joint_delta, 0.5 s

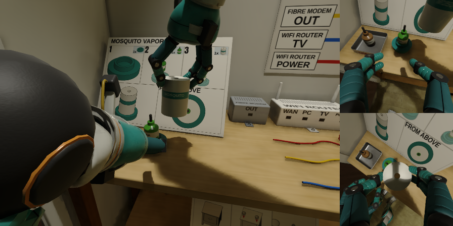R joints 84 15 -49 81 -121 84 -64, 522 138 180, 27 37 -89, 72 -69 -6, 49, tips 0 -33 145, 12 32 146, -12 35 147. L joints 4 -3 -25 136 -38 -87 118, 406 185 79, 75 26 -60, 32 -95 -1, 56, tips 0 37 145, 12 -36 147, -12 -36 146. Torso joints 473. Head 20 24. Camera 194 32 258, 86 31 -41, 34 -94 0

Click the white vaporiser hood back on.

R516410476331530411368485t500536487i500472491m500469491 L461499459497435537556501t500500500i500500500m500500501
